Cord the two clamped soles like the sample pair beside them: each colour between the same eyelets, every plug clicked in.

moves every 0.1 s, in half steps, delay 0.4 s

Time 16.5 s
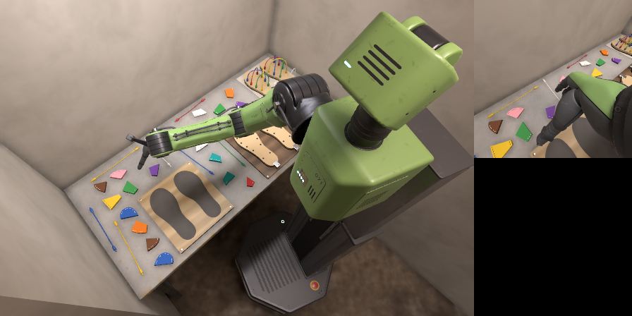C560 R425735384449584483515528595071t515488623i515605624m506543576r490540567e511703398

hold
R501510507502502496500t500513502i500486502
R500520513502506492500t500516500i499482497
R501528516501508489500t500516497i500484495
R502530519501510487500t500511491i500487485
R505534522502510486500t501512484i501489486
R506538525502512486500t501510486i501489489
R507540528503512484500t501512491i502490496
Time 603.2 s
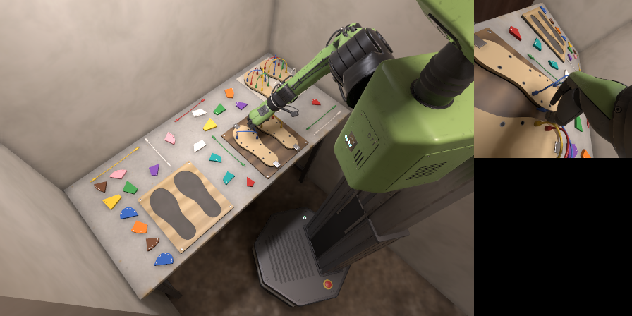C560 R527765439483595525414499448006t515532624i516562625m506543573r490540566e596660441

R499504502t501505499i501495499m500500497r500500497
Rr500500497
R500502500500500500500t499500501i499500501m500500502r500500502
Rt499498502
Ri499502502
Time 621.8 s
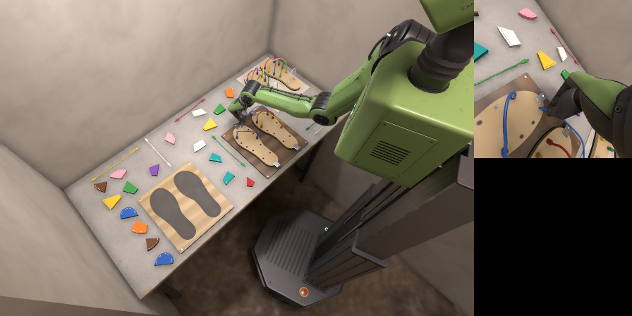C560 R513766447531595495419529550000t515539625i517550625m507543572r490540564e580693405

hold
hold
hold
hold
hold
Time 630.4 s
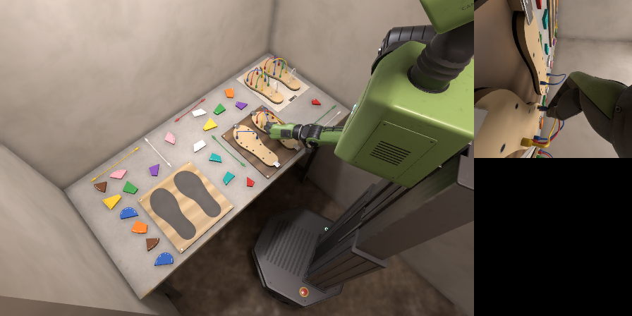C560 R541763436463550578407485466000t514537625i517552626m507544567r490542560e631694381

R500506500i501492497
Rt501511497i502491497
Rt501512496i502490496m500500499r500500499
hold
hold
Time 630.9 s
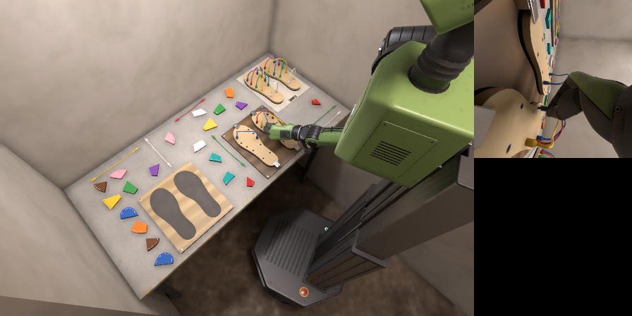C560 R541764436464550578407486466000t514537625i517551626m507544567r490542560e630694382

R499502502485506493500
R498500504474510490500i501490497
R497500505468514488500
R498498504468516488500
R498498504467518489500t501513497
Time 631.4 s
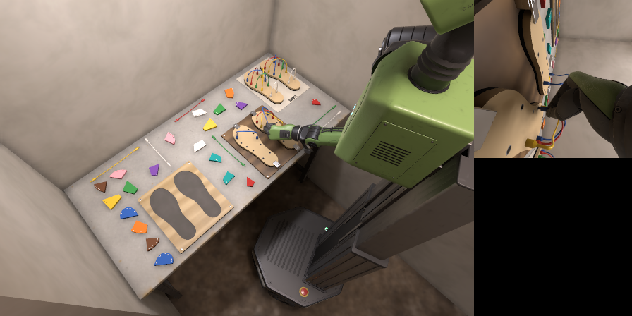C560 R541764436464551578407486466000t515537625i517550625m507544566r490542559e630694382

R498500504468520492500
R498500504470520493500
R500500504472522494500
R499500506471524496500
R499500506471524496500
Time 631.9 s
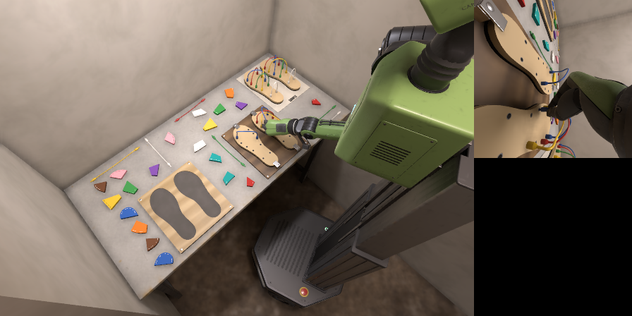C560 R540764437480574564402488483000t514538625i516552626m507544566r490542559e630694384

R498500504473526496500
R500502504474526499500
R500502504475528502500
R501502503475528502500
R501502503475528502500
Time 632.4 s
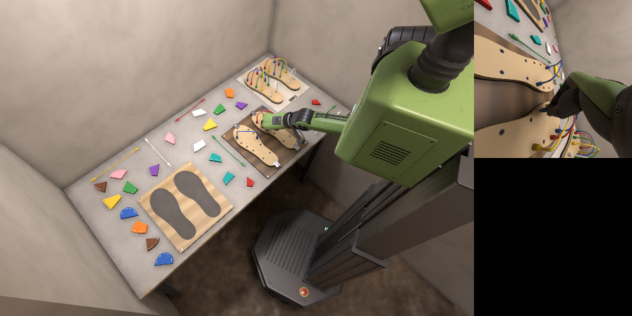C560 R540764438494588546401491506000t514540625i516553626m507544566r490542559e628695387

R502502505477528502500
R502502505478530505500
R503502503480528504500
R504506502488518503500
R503508499
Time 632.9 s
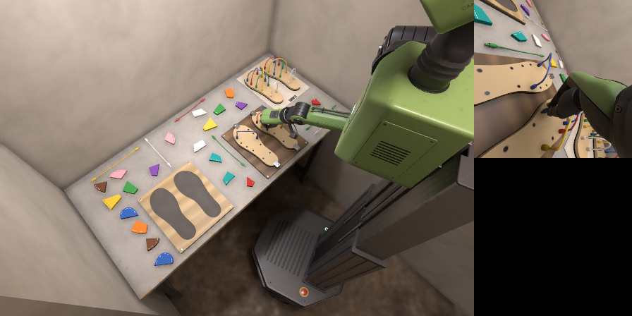C560 R540764438502597526405493532000t513540625i516553626m507544566r490542559e625695390

R503508497498502499500
hold
hold
hold
hold
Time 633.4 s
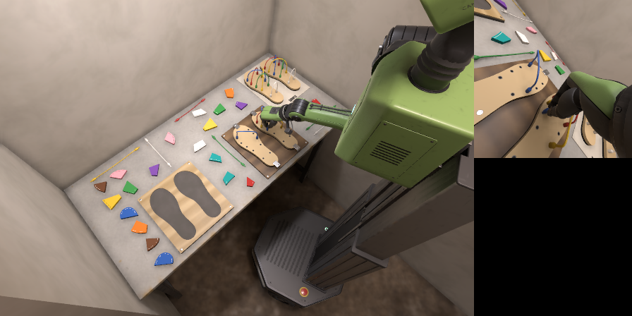C560 R541764439502599515412494547000t513540625i516553626m507544566r490542559e625695391

hold
hold
R504508495
R506510492
hold
hold
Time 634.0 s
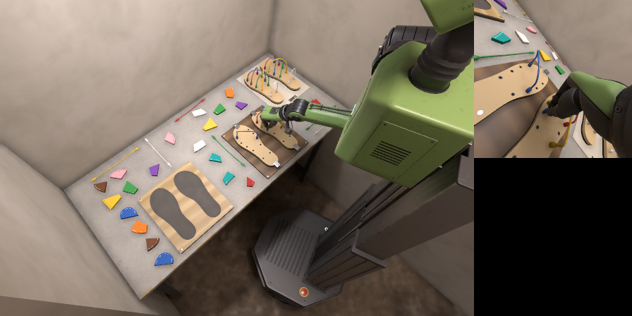C560 R541764438502599515412495547000t513540625i516553626m507544566r490542559e625695391

hold
R503512497
R503514497498500499500
R504516495
R506516496
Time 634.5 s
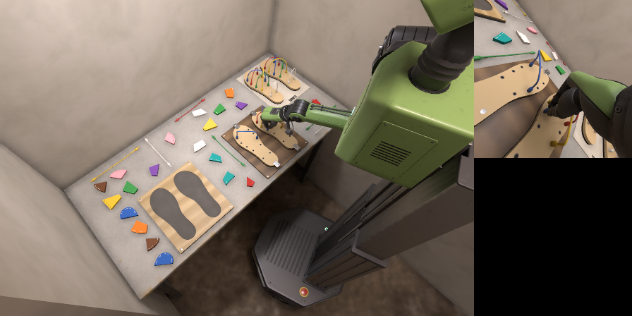C560 R541764438502599515412494547000t513540625i516553626m507544566r490542559e625695391

R506516496499500497500
hold
hold
R506516501
R509518500
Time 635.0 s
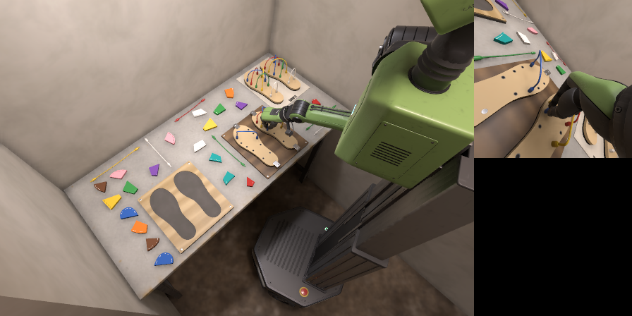C560 R541764437501599515412494546000t512540625i516554626m507544566r490542559e625695390

R509520500
R509522500
hold
R507520499
hold
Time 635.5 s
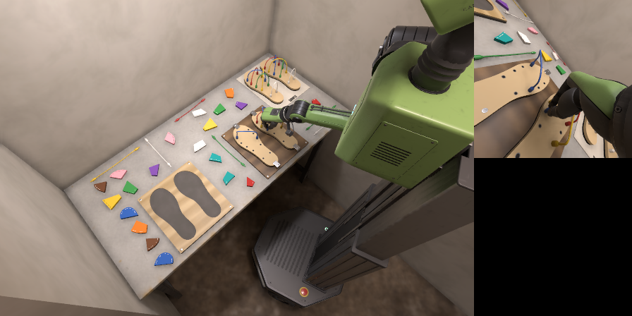C560 R541765437501599515412494546000t512540625i516554626m507544566r490542559e625695390

hold
R507522499
R506524501
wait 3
R506526501
R508526502
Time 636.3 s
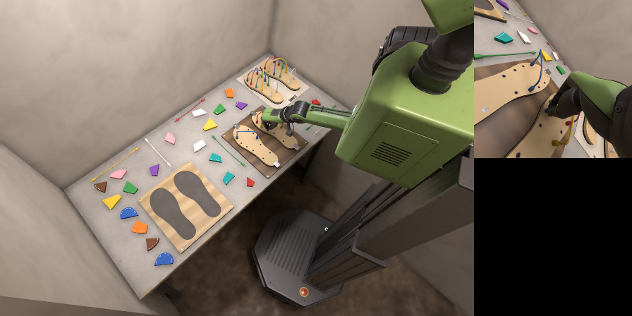C560 R541765437501599515412494546000t512540625i516553626m507544566r490542559e625695391

R506524501
hold
hold
R510522498
R509522500
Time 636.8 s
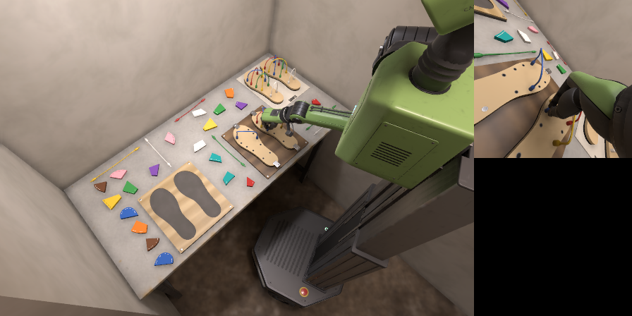C560 R541766438501599515412494546000t512540625i516554626m507544566r490542559e625695391

R504510502499500497500
R496496505t504510497m500500501
R493496506500500500500t504506498i502492498m500499502r500499502
Rt503498499i500502499m500499505r500499505
Rt503493499i499509499m500499507r500498507
Rt503493499i498511499r500499505
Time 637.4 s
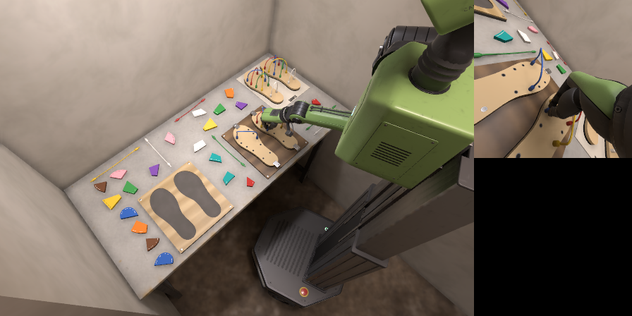C560 R541766438501599515412494546000t512540625i516553626m507544566r490542559e625696391

Rt502493499
Rt501497500
Ri500501501
hold
Rt500501500
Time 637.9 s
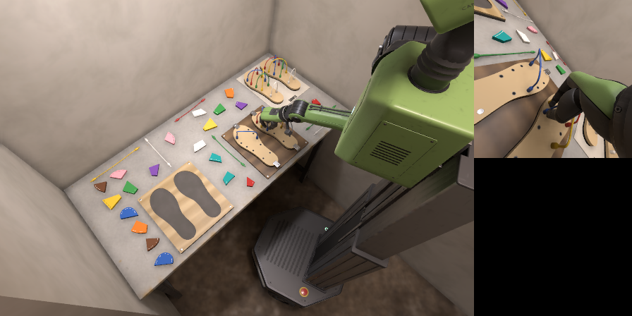C560 R540765438501599515412494546004t515533624i516561625m507543574r490540566e624696391

hold
R500500500
hold
R499498497t499498500i499502500
R491490485498500499500t500498500
R484476473497498501500
R480452467497498501500i500501500
R486432467497498501500
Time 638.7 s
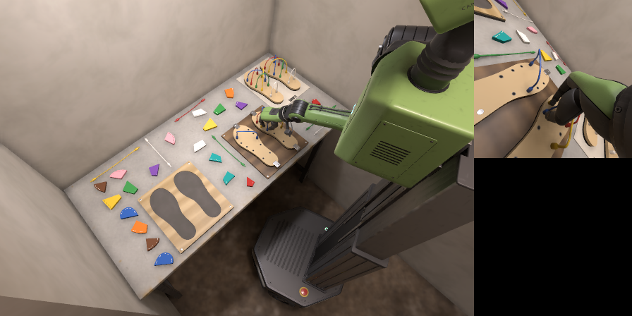C560 R540765438501599515412494546007t515531624i515562626m507543574r490540566e624696391

R504422478498500499500
R525424489501500498500
R529436498503502499500
R529452500501502498500
R520468500501502498500
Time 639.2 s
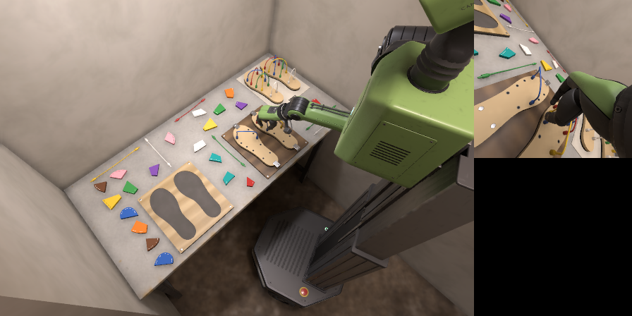C560 R538751431501599513411495545009t515529624i515564626m507543574r490540566e626695387

R511480501501500498500
R504492500501500498500
hold
R500500500
hold
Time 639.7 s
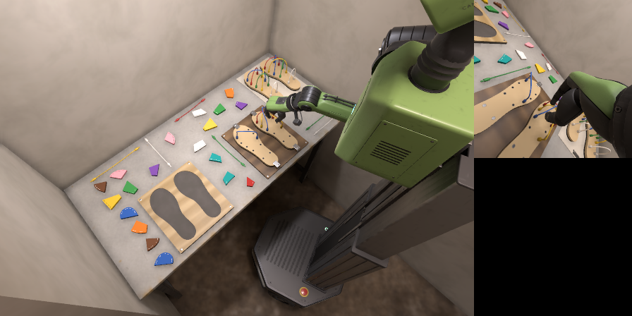C560 R544739431502599515412495546009t515529624i515564626m507543574r490540566e634692390

B500500499
B500500492
B500500482
B500500478
B501500486
B507500496
B521500501
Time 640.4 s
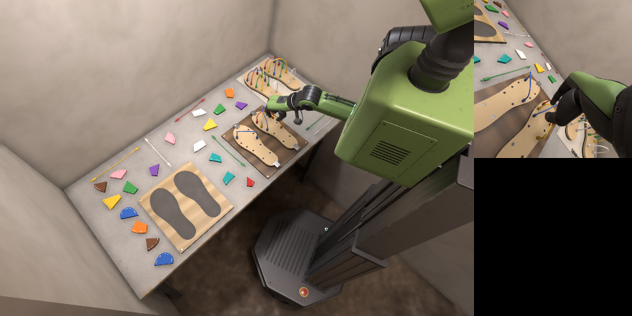C560 R545739432503599515412495547009t515529624i515564626m507543574r490540566e635692389

B537500501
B549500501
B556500501
B557500501
B553500500
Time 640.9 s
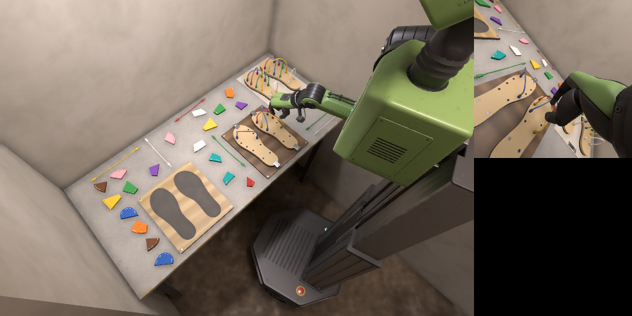C560 R545739436503599515414495550009t515529624i515564626m507543574r490540566e630692392

B543500500
B529500500
B513500499
B502500493
B499500480
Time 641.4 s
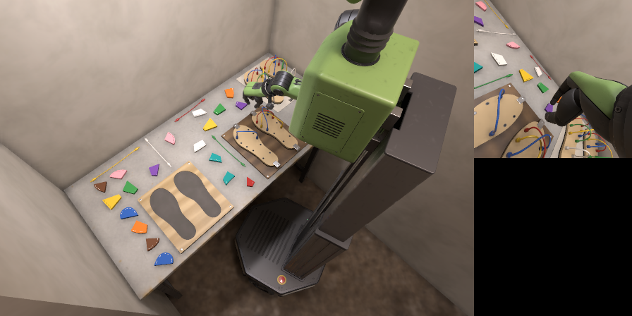C560 R518739451503599514414496550009t515529624i515564626m507543574r490540566e605692406

B499500464
R499500502 B500500449
R498502504 B500500438
B500500431
B500500428
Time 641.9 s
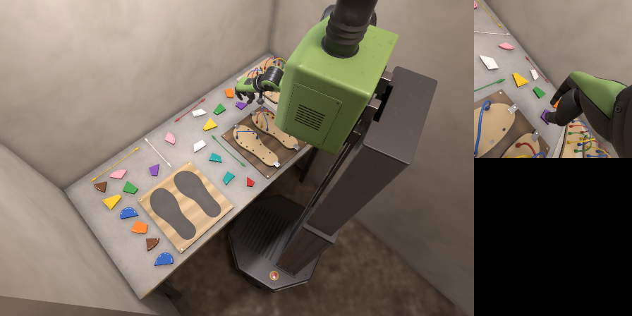C560 R518739454504599515416495553009t515529624i515564626m507543574r490540566e605692405

B500500428
B500500431
B500500439
B500500450
B500500463
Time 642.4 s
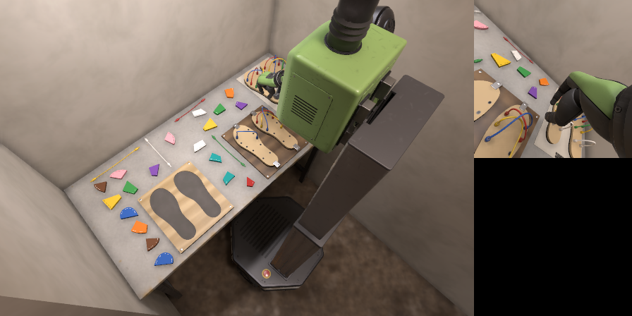C560 R543739463507599513431495572009t515529624i515564626m507543574r490540566e617692393

B500500478
hold
R497500501
hold
hold
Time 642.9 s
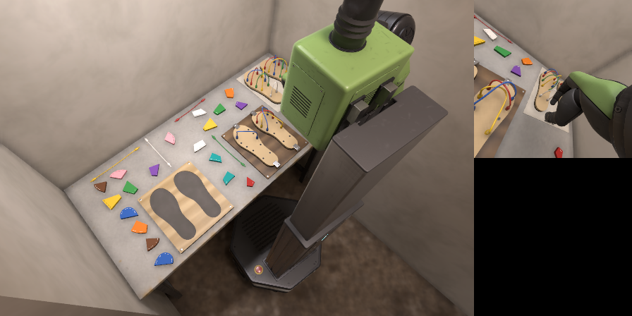C560 R564739465509599512446495584009t515529624i515564626m507543574r490540566e622692384

hold
hold
Rt500497501i500504501
Rt499486502i499517502
Rt499472502i499531501
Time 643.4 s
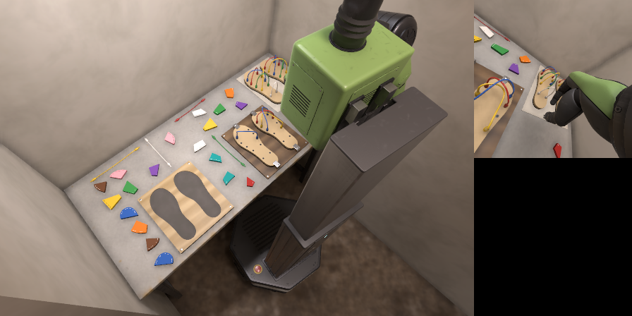C560 R564739465510599512446495584009t515529624i515564626m507543574r490540566e622692384

Rt500464498i500535497
Rt501471497i501525496
hold
hold
hold
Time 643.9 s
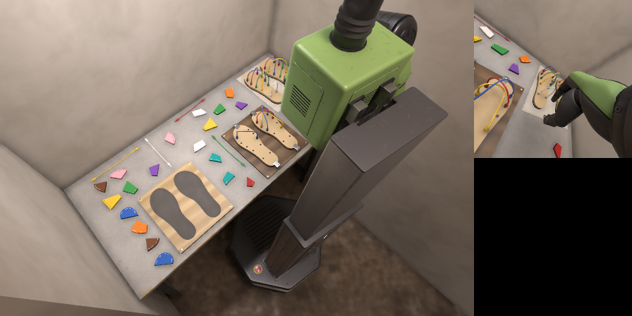C560 R564739465510599512446495584040t514510627i514588628m507543574r490540566e622692384

hold
hold
hold
hold
hold
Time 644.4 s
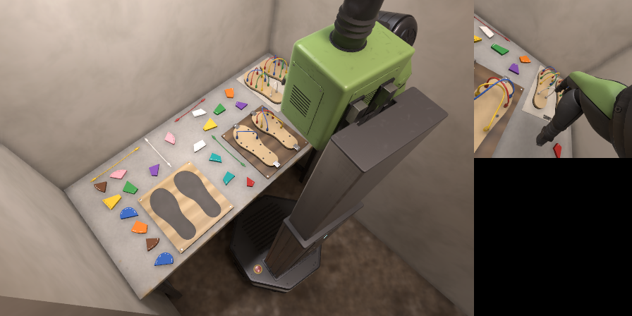C560 R564739465510599512446495584071t515488623i515604624m507543574r490540566e622692384

hold
R505506494499502502500t500510501i500495501
R511514490t500516501i500488501
R515518487499502502500t500516498i500488501
R515518487497504503500t500512492i500492499
R516524483497504503500t500513484i499491490
R520530481498504504500t500510485i500489484
R523532478497506505500t501511490i501490484
R526532477496506505500t501511496i502491490
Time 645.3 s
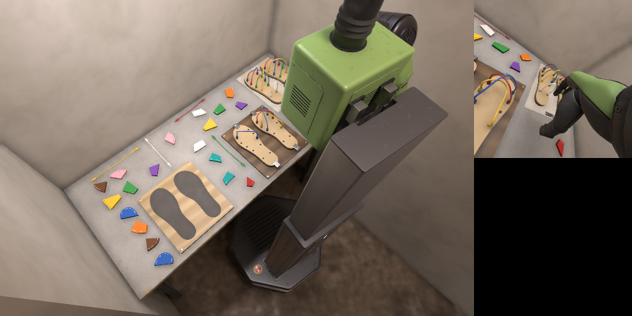C560 R567743462508599510448496585046t516506622i515591626m507543574r490540566e625691382

R526532477496506505500t501511498i501490496
R523532478496506505500t501509499i501490499
R523532478496504505500t500499500i500499500
R525530479497504505500t500498499i500499499m500500498r500500499
R526530477497506505500t500498500i501495500m499500500r500500501
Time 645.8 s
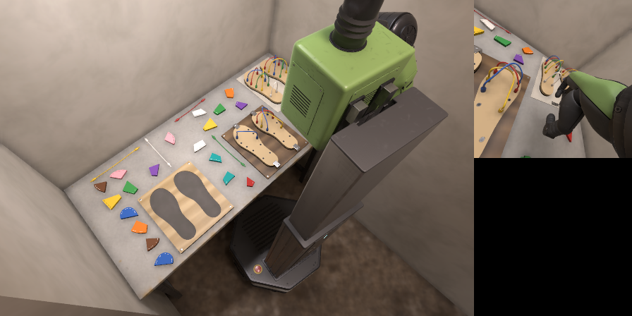C560 R573751456504600507452496588020t517524607i517574608m507543574r490540566e630687378

R526530477496506505500t500502500i500495500
R526532477497504503500t500503501i500496501m500500501r500500501
R523530478497504503500t500502500i500499500
R523526480497504503500i500497499m500500499r500500499
R519524482498504504500t500501500i500499500m500500501
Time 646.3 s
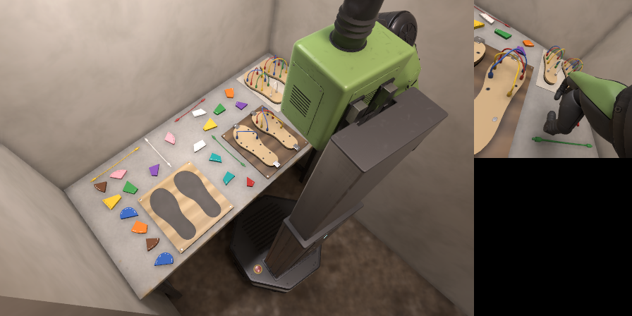C560 R580759450500600503457497590014t517525606i517566608m506543574r490540566e634684375

R518522484498504504500t500500499i500498499m500501500
R516520483497504503500t501503499i501496499m500501498r500500498
R512516488497504501500t500501500i500499500m500501500r500500501
R508512493499502502500t500503499i500498499m500500499r500500499
R507510494499502502500t500500501i499502501m500500502r500500501
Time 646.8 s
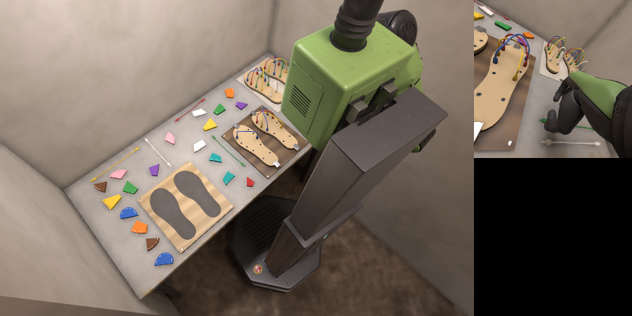C560 R585766445497600501460498592011t517528606i518565608m506543574r490540566e637682372

R507508494
R503504497
R501504498i500501500
R501502498
R501502498
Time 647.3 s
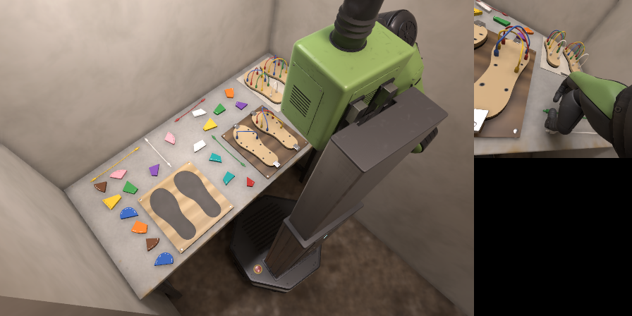C560 R588770443495600499463499593009t517530606i518564608m506544574r490540566e637681372

hold
hold
hold
R502510505499502502500
R505520509499504502500
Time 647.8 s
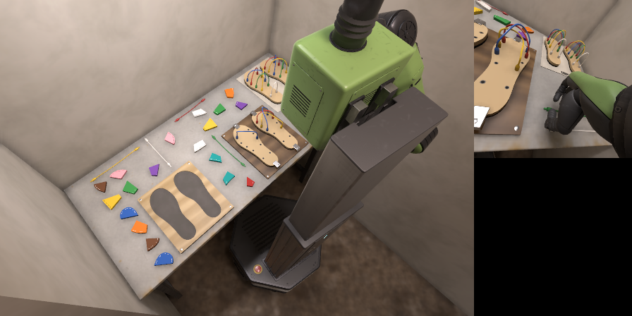C560 R588770442496600499462499593010t517530607i518565608m506544574r490540566e637681372

R504528511
R502530510500502500500
R501526507
R499522502
R500516500
R500510500
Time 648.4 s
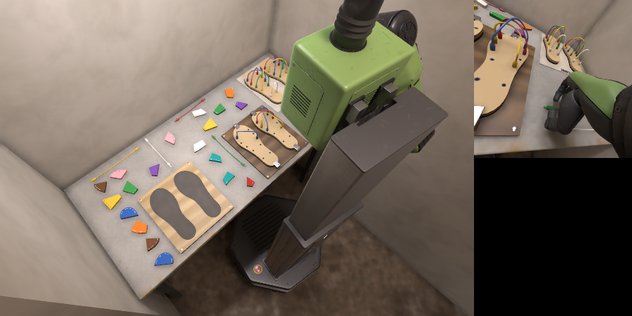C560 R589775444495600499464499593010t517530607i518565608m506544574r490540566e634684374

R500504500500500500500
R500502500
R500502500
hold
hold
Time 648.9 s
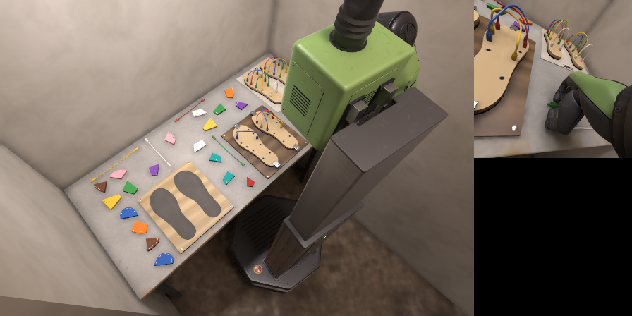C560 R589779444495600500465498594010t517530607i518565608m506544574r490540566e632686374

hold
hold
R500502500
hold
R500502500
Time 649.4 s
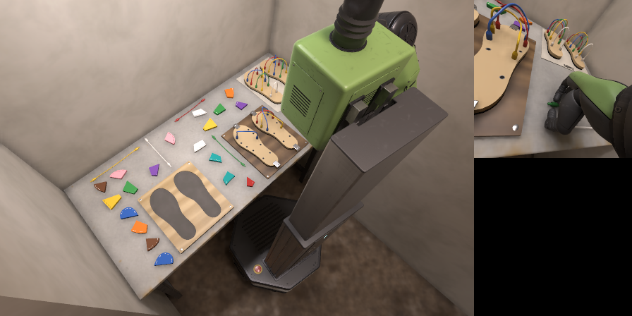C560 R589780444495600500465499594010t518529607i518565608m506544574r490540566e632686374

Rt500505500i500495500
R500504500
hold
Ri501495500
R500502500
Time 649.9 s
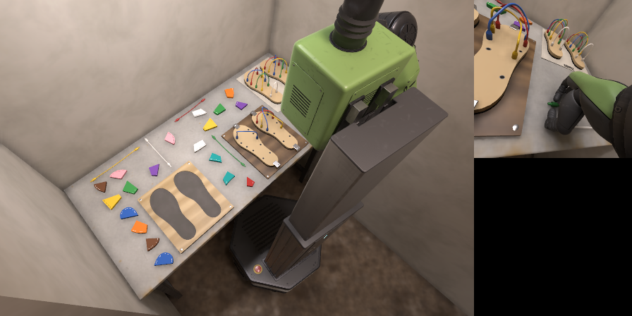C560 R589780444495600500465499594009t518530606i518564608m506544574r490540566e632686375

Rt500501500i501495500
Rt500499500i500500499
R500504500t500501499i500498499m500500498r500500498
Rt500502498m500500497r500500497
Rt500503499i500497499
